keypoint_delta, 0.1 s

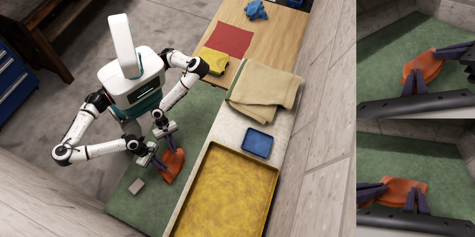R -87 1214 289, 56 77 -30, -47 0 -88, 8. L -37 1216 389, 30 77 -56, -88 -1 -48, 8. Base. Camera 1298, -1 90 44, 100 1 0

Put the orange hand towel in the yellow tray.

R500497500498500496502500504 L500497500504500502496500498
